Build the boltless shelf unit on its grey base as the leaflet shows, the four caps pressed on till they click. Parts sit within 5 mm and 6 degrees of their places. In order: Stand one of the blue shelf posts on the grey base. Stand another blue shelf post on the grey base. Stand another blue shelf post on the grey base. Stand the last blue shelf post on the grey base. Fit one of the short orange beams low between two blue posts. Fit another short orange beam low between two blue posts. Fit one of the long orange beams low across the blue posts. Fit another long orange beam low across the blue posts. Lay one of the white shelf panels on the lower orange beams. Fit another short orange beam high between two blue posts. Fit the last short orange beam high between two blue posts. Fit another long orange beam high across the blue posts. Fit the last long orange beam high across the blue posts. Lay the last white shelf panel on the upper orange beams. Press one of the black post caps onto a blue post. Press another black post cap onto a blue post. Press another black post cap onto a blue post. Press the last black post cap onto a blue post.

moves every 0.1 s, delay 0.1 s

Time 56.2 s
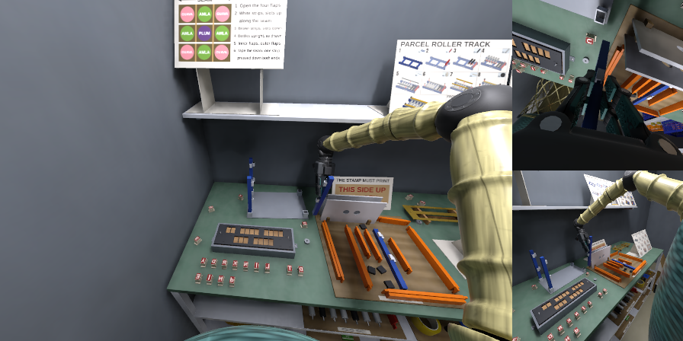C536 R578646407494587451600505496020e608529334

R471510534493498496500e467548529
R482509522497499497500e489540516
R496506509
R505503503
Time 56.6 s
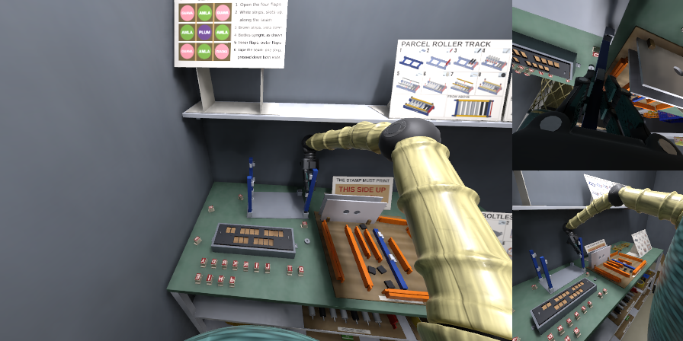C536 R570649419499582442600500498020e596549346

hold
hold
hold
hold
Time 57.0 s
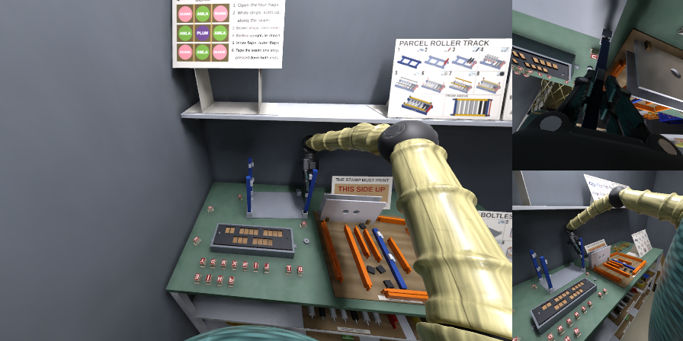C536 R570650420498582443600501498020e595550347

hold
R501500500
hold
hold
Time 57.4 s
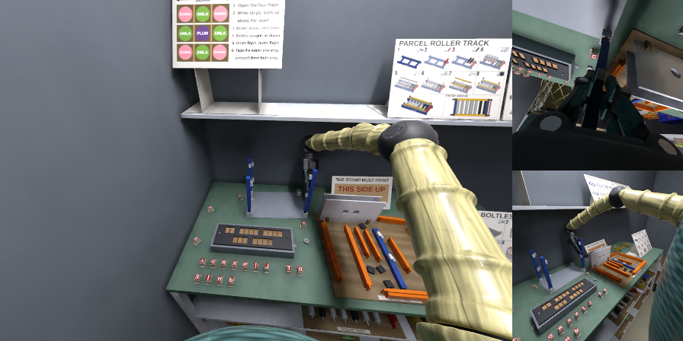C536 R570650420498582443600501498020e594550347

R497498499
hold
R499499500
hold
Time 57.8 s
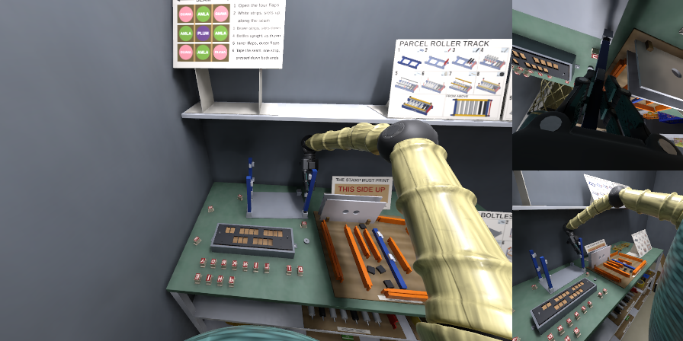C536 R569650420498582443600500498020e594550347

hold
hold
R500500499
R501503499
R502505499499500501500
